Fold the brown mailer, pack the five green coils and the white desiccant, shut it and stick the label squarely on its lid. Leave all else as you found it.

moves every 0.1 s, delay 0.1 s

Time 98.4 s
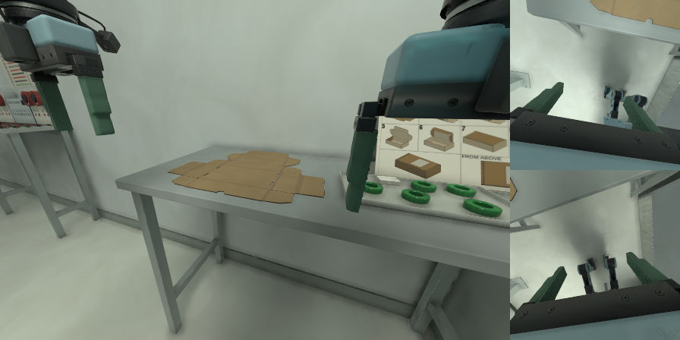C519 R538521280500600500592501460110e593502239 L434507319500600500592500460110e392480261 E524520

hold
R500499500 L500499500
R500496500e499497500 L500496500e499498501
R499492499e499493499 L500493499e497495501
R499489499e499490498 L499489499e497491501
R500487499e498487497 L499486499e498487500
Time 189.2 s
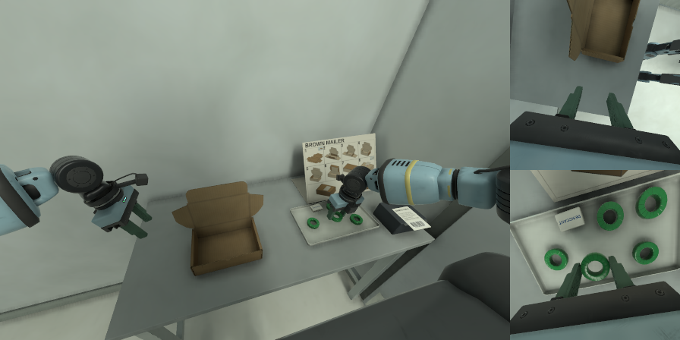C537 R583643362497600509597500524050e622550300 L422607324525597506525500403046e372544253 E485537

hold
hold
hold
R482489496
R463480491e493489507
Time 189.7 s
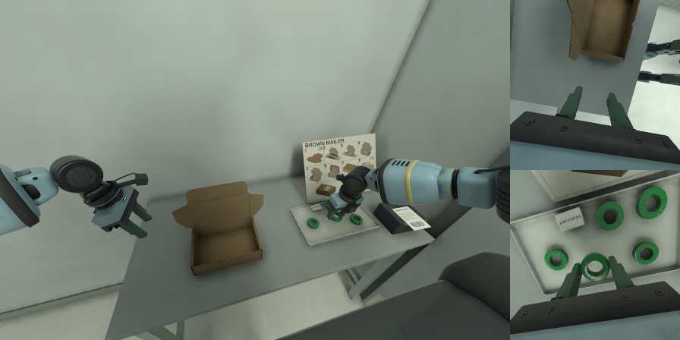C537 R583643362497600509597500524050e622550300 L422607324525597506525500403046e372544253 E485537

R450482488e486489513
R447492486e480494517
R446496487e476497519
R446497488e473498520
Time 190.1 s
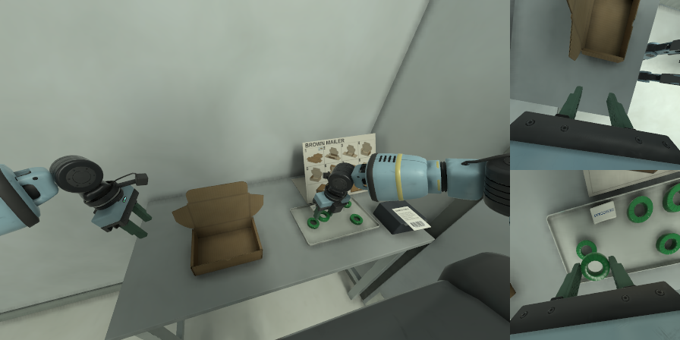C536 R564637357498600509597500524050e616547305 L422607324525597506525500403046e372544254 E485537

R446498488e470499520
R445497488e467499520
R445495489500500501500e464499519
R446496489e462499517
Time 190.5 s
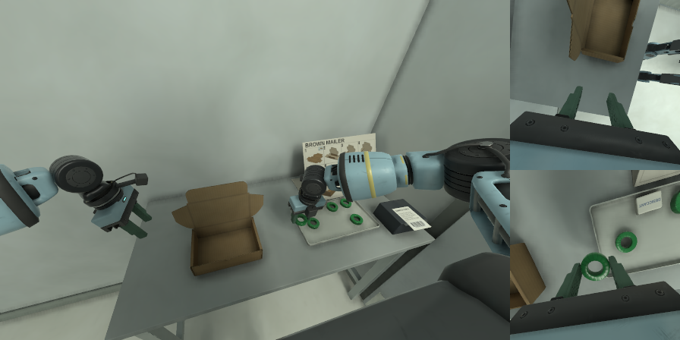C537 R541635351498600509597500524050e603546314 L422606324525597507525500403046e371544253 E485537

R446494490e460499515
R446495490e457500514
R446497490e456502512
R445498490e454504509
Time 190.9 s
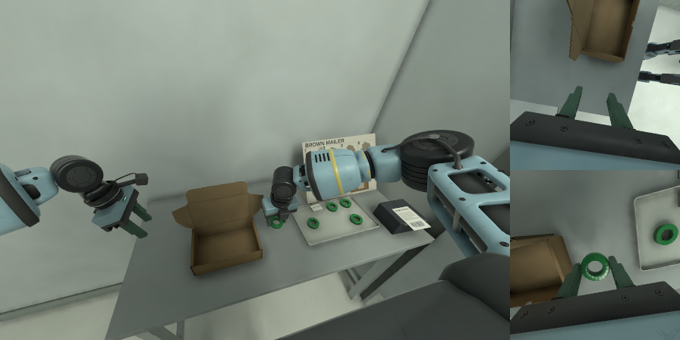C536 R518634347498600509597500524050e585546321 L422607324525597506525500403046e372544253 E485537

R446503489e453507506
R449511488e453511503
R458526489e458519500
R468536492e465525498
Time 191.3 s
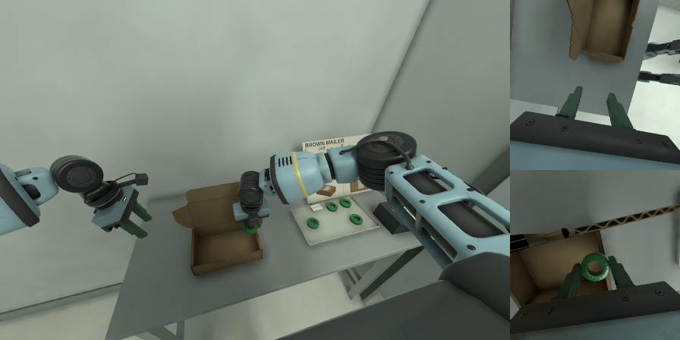C537 R495636342498600509597500524050e565549324 L422607324525597506525500403046e372544254 E485537

R482541494e476528496
R493536497e486524496
R498520500
R500508500500500500511
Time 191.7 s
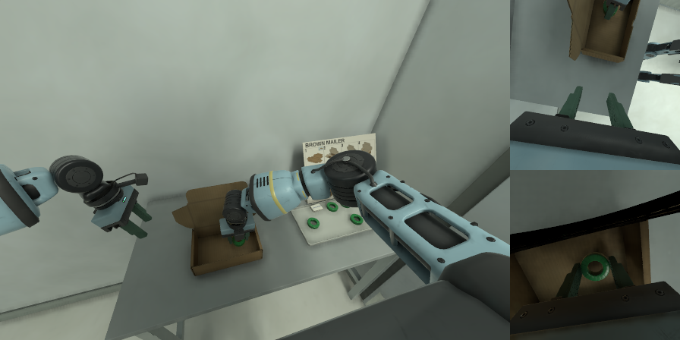C537 R485651339498600509597500524050e553560322 L422606324525597507525500403046e372544253 E485537

hold
hold
hold
hold
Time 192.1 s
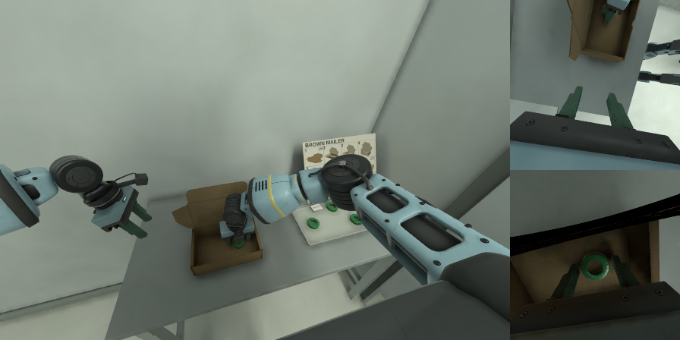C537 R485653339498600509597500524061e553561322 L422607324525597506525500403046e372544253 E485537

hold
hold
hold
R500499500
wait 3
R500490500
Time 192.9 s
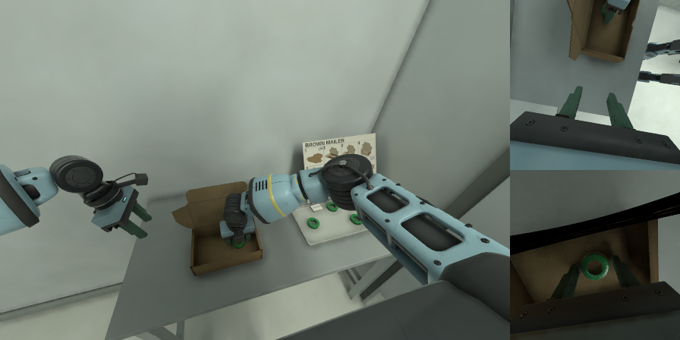C537 R485653339498600509597500524061e553561322 L422607324525597506525500403046e372544253 E485537

R501477500
R501462499
R504456498e513471504
R523468501e526475503
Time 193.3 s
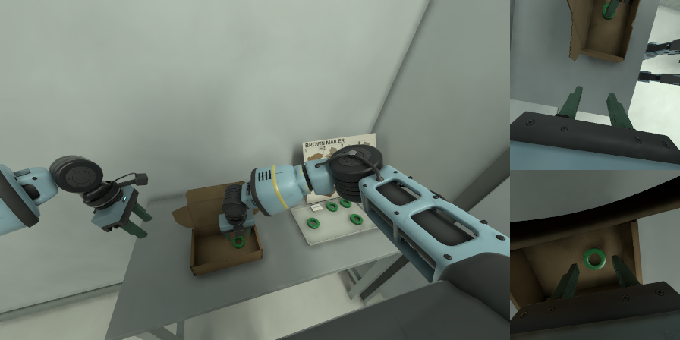C537 R486641339497600509597500524061e555556323 L422606324525597506525500403046e372544253 E485537

R542486505e541485501
R553496508e549491498
R554499509e549494495
R553500510e547495492
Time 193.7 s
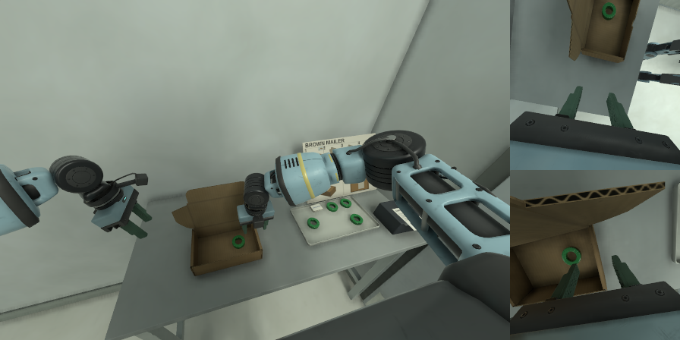C537 R503635341497600509597500524061e571548323 L422607324525597506525500403046e371544253 E485537

R553500510e546496490
R553500510e543496488
R554501510500500500503e543497485
R553500511e541498482
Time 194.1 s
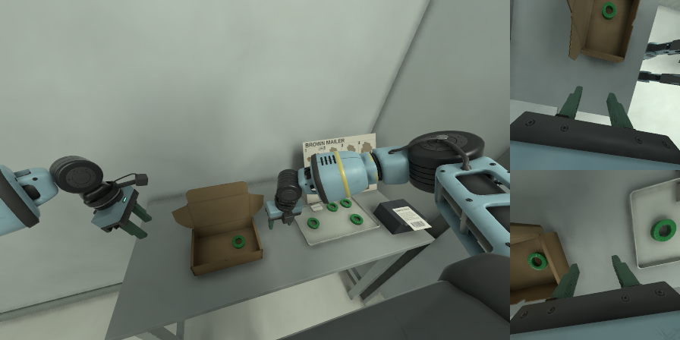C537 R526634346497600509597501524061e591546319 L422607324525597506525500403046e372544253 E485537

R553501511e538499481
R553501511e535499480
R553502510
R553500511
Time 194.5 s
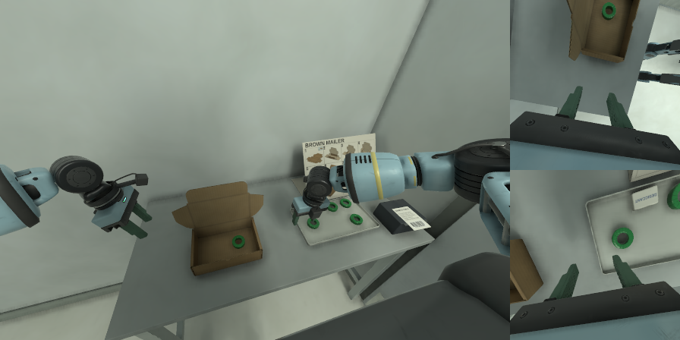C537 R549635351497600509597501524064e608545311 L422607324525597506525500403046e372544253 E485537

R554501511500500499504
R553501511
R552502511e520500482
R553502511
